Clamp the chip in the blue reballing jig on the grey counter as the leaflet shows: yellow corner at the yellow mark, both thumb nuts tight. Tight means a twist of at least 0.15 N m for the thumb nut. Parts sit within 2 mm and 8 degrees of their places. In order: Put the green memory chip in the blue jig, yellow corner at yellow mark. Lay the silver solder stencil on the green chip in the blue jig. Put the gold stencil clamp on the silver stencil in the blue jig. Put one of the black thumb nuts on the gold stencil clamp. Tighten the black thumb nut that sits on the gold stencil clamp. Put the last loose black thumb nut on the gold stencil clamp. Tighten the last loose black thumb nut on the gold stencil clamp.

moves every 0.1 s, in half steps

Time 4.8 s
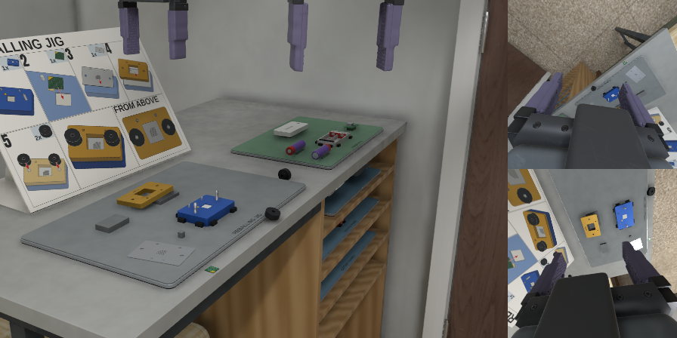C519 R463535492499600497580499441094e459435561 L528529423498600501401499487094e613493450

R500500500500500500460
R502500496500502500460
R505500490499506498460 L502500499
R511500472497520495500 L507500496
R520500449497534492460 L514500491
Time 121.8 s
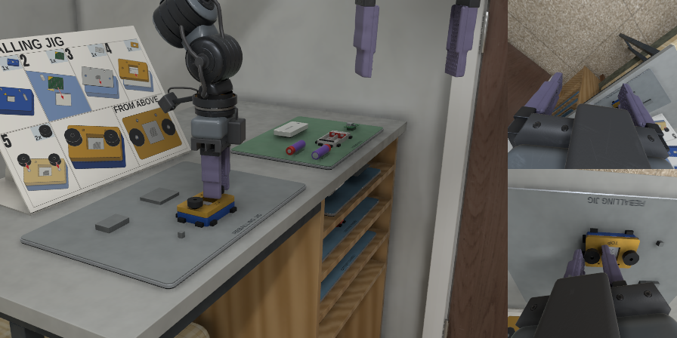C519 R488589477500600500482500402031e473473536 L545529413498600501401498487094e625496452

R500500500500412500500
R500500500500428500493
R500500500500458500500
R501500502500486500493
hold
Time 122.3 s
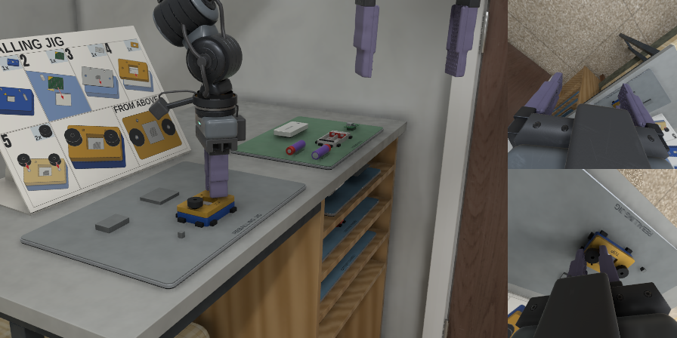C519 R488589477500600500526500403024e470470533 L545529413498600501401499487094e625496452

R500500500500502500493
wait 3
R500500500500500500493
hold
hold
R500500500500516500500
R500500500500538500500
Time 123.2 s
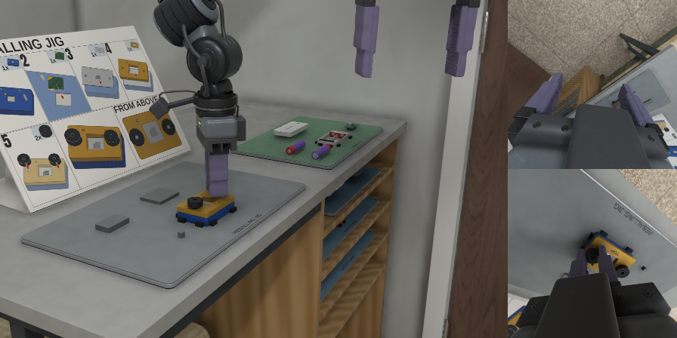C519 R488589477500600500521500402021e470470534 L545529413498600501401498487094e625496452

R500500500500566500500
R500500500500588500500
R499500498500598500500
R500500500500600500500
R499500498500602500500
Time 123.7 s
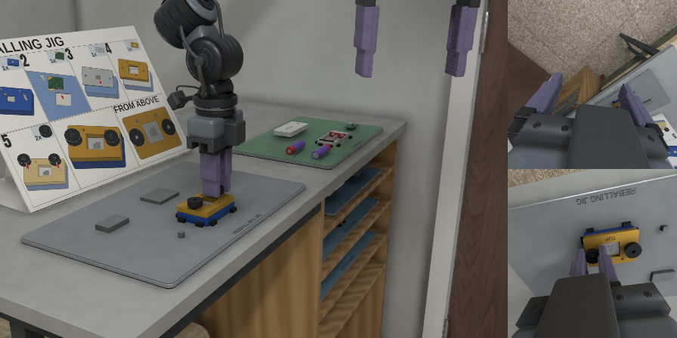C519 R488589477500600500443500418021e476475539 L545529413498600501401499487094e625496452

R499500498500600500500
R500500500500600500500e528518518
R500500500500600500500
R499500498500600500500
R499500498500600500500
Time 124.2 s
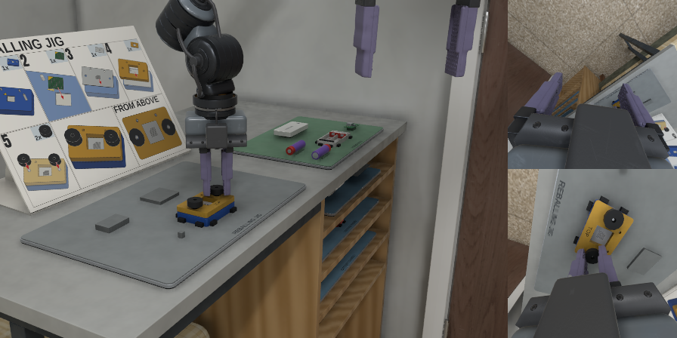C519 R488589477500600500400500500021e485480544 L545529413498600501401498487094e625496452

R499500498500600500500
R499500498498600501500
R499500498498600501500
R499500498500600500500
R499500498500600500500
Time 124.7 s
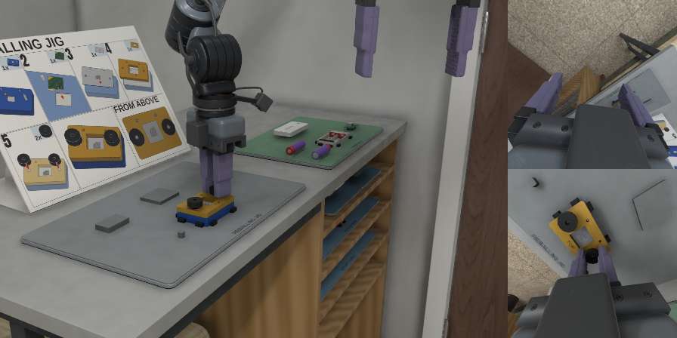C519 R488589477500600500443500582021e501487548 L545529413498600501401499487094e625496452

R499500498498600501500
R499500498498600501500
R499500498500600500500e569516494
R499500498500600500500
R499500498500598500500
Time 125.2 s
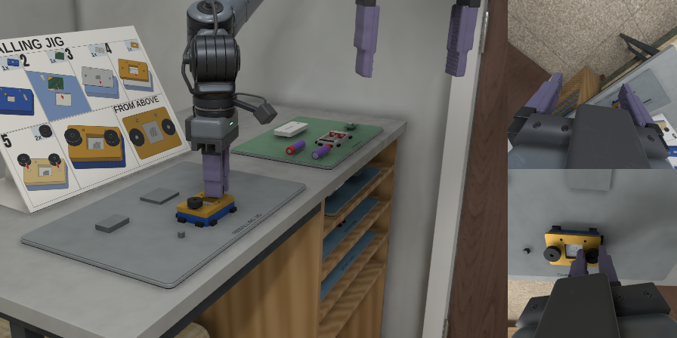C519 R488589477500600500535500594021e521492547 L546529413498600501401499487094e625496452

R499500498500600500500
R500500500500596500500e558508482
R500500500500576500500
R500500500500552500500
R500500500501528502500
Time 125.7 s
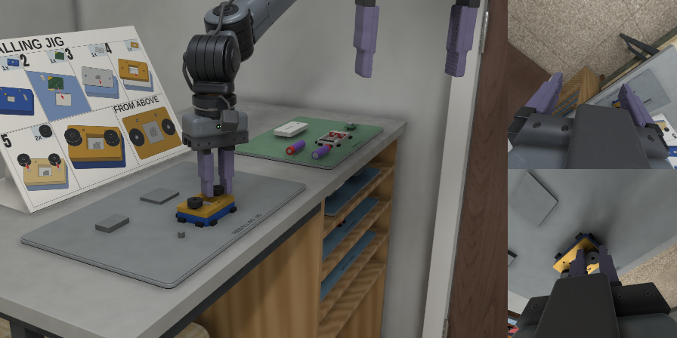C519 R488589477501600500590499544023e535495542 L545529413498600501401499487094e625496452

R499500498
hold
hold
R499500498498500501515
R499500498498500501511
hold
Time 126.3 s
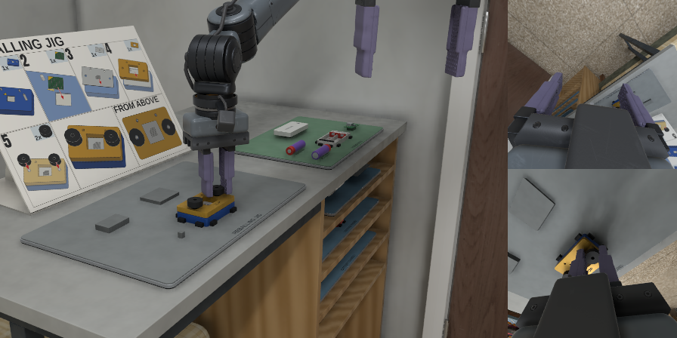C519 R488589477500600500591500541022e536494543 L545529413498600501401499487094e625496452

hold
hold
hold
hold
hold
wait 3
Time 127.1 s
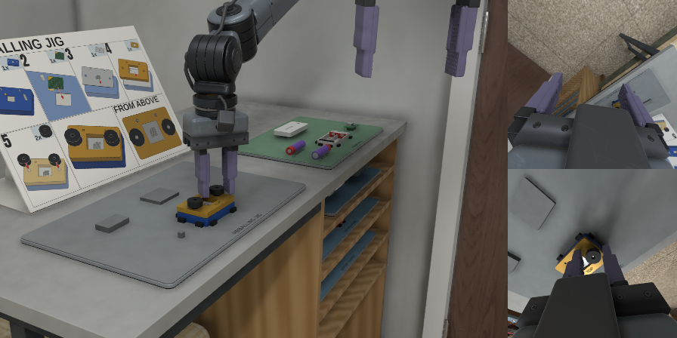C519 R488589477500600500591501541033e535494543 L545529413498600501401498487094e625496452

R501486502
R504468502497500502500
R505446504491500508500
R505428508487500513516
R506420510484500515500e528470570
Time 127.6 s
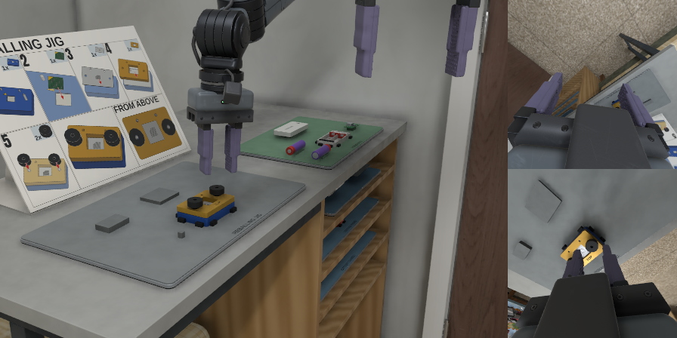C519 R489578478494600494591508540033e542492550 L545529413498600501401498487094e625496452

R508420509483500518500e518464576
R508424509483500518500e511458576
R511434507482500516500e503458572
R508458505486500511500e495468555
R503484505491500508500e491478534
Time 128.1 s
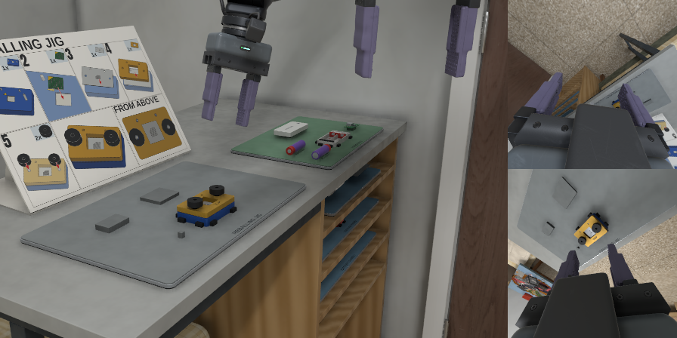C519 R492559480480596479589527538049e544482569 L545529413498600502401499487094e625496452

R501496502494500506500
hold
hold
hold
hold
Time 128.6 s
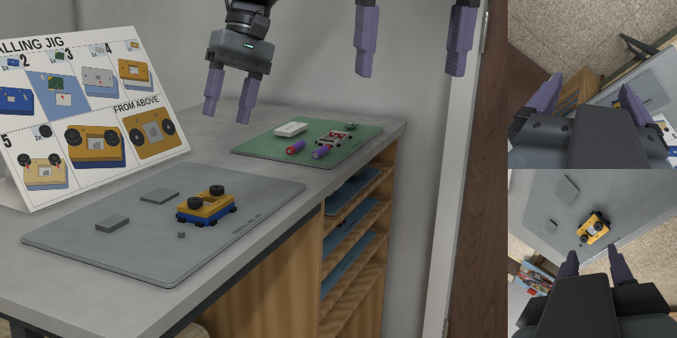C519 R492559480477594476588531537049e543480571 L545529413498600501401499487094e625496452

hold
hold
hold
hold
hold
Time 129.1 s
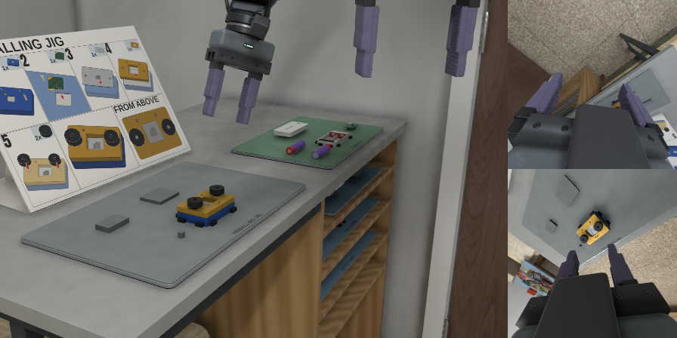C519 R492559480477594476588530537049e543480571 L545529413498600501401499487094e625496452

done
